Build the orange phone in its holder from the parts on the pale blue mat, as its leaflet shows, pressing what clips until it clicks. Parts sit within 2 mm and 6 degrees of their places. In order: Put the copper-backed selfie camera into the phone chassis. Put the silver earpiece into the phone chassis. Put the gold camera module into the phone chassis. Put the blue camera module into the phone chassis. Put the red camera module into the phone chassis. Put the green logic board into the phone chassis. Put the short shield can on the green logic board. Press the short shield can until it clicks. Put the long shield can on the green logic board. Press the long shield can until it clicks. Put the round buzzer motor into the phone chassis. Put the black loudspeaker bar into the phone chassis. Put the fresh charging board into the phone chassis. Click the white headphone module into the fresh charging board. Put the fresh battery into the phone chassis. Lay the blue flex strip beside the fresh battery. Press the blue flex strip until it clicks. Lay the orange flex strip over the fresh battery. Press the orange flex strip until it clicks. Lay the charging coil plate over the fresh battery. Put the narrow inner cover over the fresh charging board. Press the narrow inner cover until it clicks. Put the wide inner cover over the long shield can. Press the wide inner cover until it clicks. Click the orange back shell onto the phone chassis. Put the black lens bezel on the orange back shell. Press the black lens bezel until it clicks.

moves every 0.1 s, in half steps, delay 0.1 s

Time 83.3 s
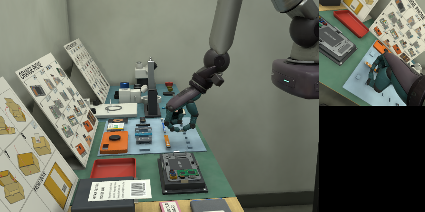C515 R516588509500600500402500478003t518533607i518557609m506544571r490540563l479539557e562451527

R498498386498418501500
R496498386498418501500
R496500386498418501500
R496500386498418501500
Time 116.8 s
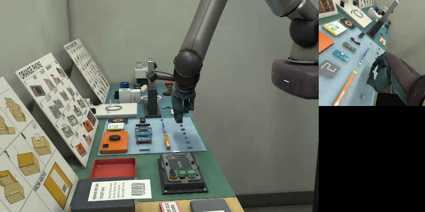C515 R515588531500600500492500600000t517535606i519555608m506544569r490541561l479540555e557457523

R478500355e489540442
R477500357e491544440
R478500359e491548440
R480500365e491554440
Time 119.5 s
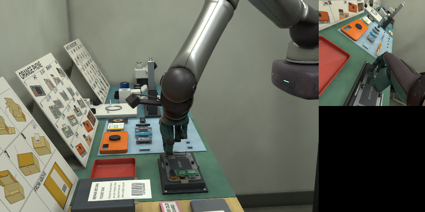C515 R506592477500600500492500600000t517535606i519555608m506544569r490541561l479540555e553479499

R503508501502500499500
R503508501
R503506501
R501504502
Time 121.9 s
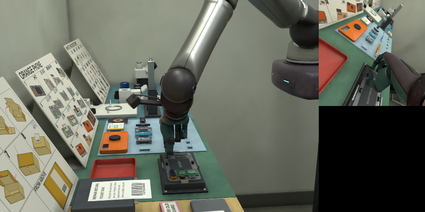C515 R507591481500600501492499600006t518532606i518563608m506543574r490540566l478539560e553479500

R511486615e505446549
R509492633e504448558
R504496644e500456564
R493498648498500501500e496464565
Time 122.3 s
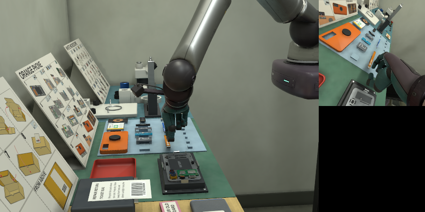C515 R508589501500600501492499600006t518532606i518563608m506543574r490540566l478539560e553469508

R479498646
R463498644
R449498638500502500500
R439500635
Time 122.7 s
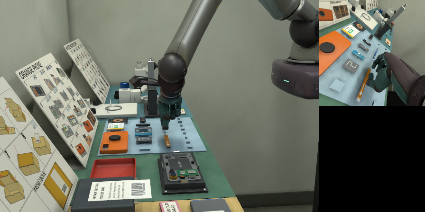C515 R504589527500600500492500600006t518532606i518563608m506543574r490540566l478539560e552464520

R433500631e475516560
R436504622e475520554
R445510605e477524547
R459516581e478526538
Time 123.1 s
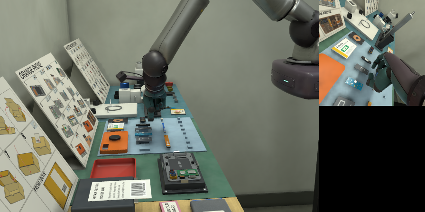C515 R492590549501600500493500600006t518532606i518563608m506543574r490540566l478539560e548466532

R472518557e480526527
R483518534e484522514
R493516515e489516506
R498510507e494510500
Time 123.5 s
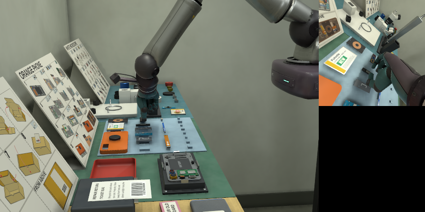C515 R487593559500600500493500600006t518532606i518563608m506543574r490540566l478539560e544470537

hold
hold
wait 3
R503502501
R503504501
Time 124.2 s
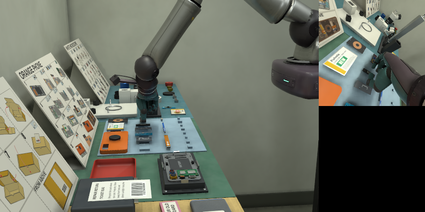C515 R487594559500600500493500600006t518532606i518563608m506543574r490540566l478539560e544471537

R503508501
R502510499498502501500
R502512499
R503512501
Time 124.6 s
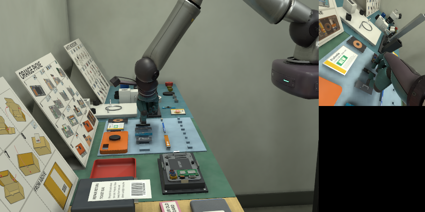C515 R487596559500600500494500600006t518532606i518563608m506543574r490540566l478539560e543472537

R503510501500500500500
R503508501
hold
R501500502
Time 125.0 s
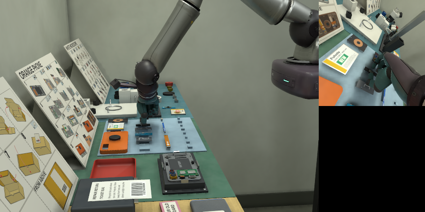C515 R487598559500600500494500600006t518532606i518563608m506543574r490540566l478539560e542474537

hold
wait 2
Rt500505500i501494500
hold
Ri501494499
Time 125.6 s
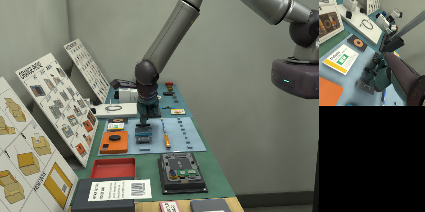C515 R487598559500600500494500600003t518534606i518560609m506543574r490540566l478539560e542474537

Ri501494499
Ri501495500
Rt500498499i500498499m500501499l501500499
Rt500499498i500499498m500500497r500501498l501501498
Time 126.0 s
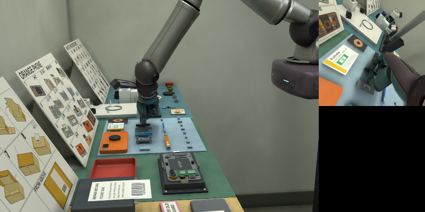C515 R487598559500600500494500600000t518535607i519556609m506543574r490540566l478539560e542474537

Rt500503498i500497498r500500497l501500497
Rm500500497
R503496501m500500497r500500497l500500498
R503494501
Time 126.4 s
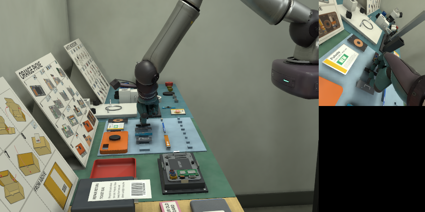C515 R487598559500600500494500600000t517534606i519555608m506543571r490540563l479539557e542474537

R503486501m500500498l500501499
R502478499l500501499
R508468493
R515464484
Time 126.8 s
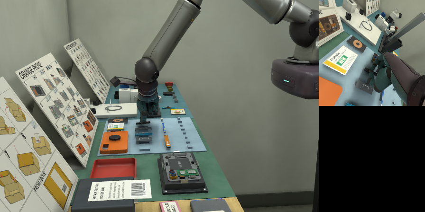C515 R487595559500600500494500600000t517534606i519555608m506544568r490541561l479540555e543472538

R531462467
R543466450
R563474428e532464459
R576482410e534466447
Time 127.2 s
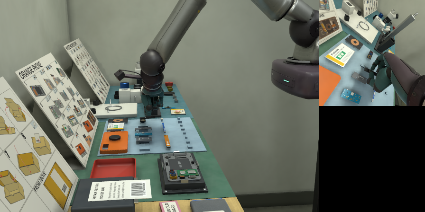C515 R492589552500600500494500600000t517534606i519555608m506544568r490541561l479540555e547466536

R587490394
R587496383
R577498374500498500500
R564500366
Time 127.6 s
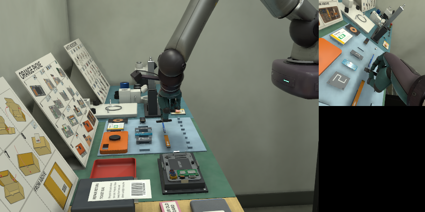C515 R505587536500600500494500600000t517534606i519555608m506544568r490541561l479540555e553461526

R544498360e514512435
R530500357e509524433
R518500353499500498500e505534432
R511502355e501542434
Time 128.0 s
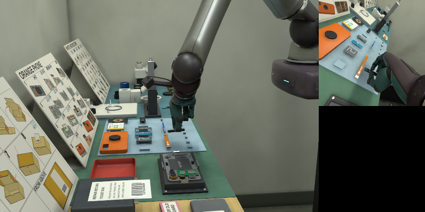C515 R514587508499600500493500600000t517534606i519555608m506544568r490541561l479540555e556462514

R507504368
R505508387
R504512413
R502512437
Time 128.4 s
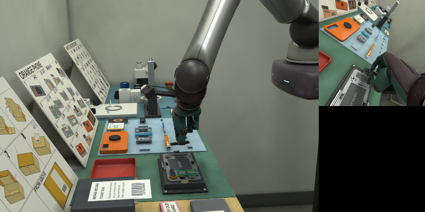C515 R515589484500600500493500600000t517534606i519555608m506544568r490541561l479540555e556470503

R501512463
R502508482498498501500
hold
hold
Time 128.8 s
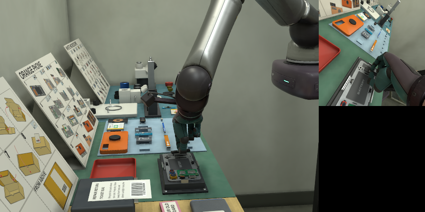C515 R515591478500600500492500600000t517534606i519555608m506544568r490541561l479540555e556474499

R501500502
hold
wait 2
R503500501500504500500
R503504501498508501500
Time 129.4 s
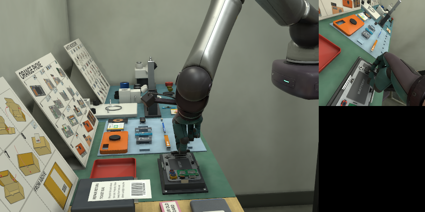C515 R515591478500600500492500600000t517534606i519555608m506544568r490541561l479540555e556475499

R501508502498512501500
R501510504497512499500
R501510504
R501508504498504501500
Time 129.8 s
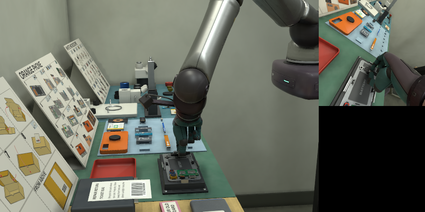C515 R515592477500600499498501600000t517534606i519555608m506544568r490541561l479540555e555476499

R501506502
hold
hold
hold
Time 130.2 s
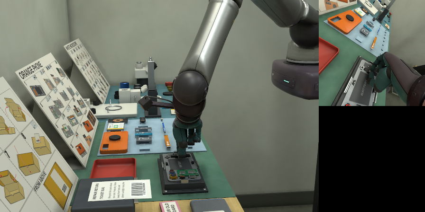C515 R515594478500600498500502600000t517534606i519555608m506544568r490541561l479540555e554477499

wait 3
Rt501503499r499501499
R503498503
hold
R503498503
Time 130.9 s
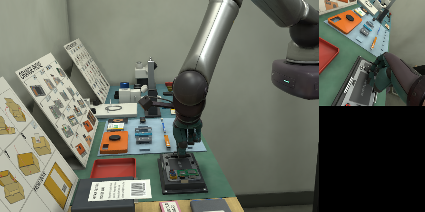C515 R515594478500600498500502600000t518534607i519555608m506544568r490541560l478540555e554477499

hold
hold
R503500501
hold
hold
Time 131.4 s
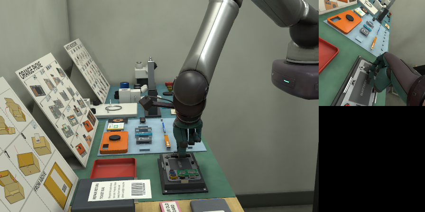C515 R515594478500600498500502600000t518534607i519555608m506544568r490541560l478540555e554477499

hold
hold
Rt501502499i500498499
Rt500501500i500499500
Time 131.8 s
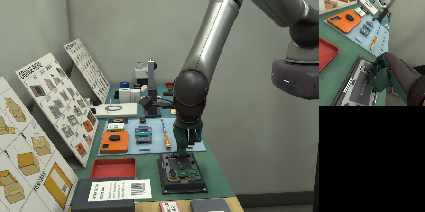C515 R515594478500600498500502600000t518534607i519555608m506544568r490541560l478540555e554477499

Rt500499500i500501500
Rt500496501i500503500
Rt500494501i499506500
Rt500498500i499507500m500500502r500500502l500500501
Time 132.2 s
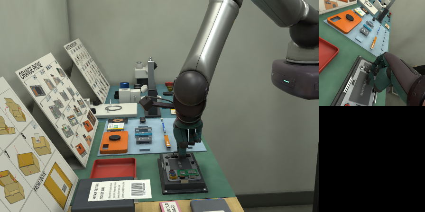C515 R515594478500600498500502600001t518533607i519556608m506544568r490541560l478540555e554477499

Rm500499503r500499503l500499502
Rm500499503r500498503l501498503
Rm500500502r500499503l501499503
R501494504m500500502
R501490504m500500502r500500502
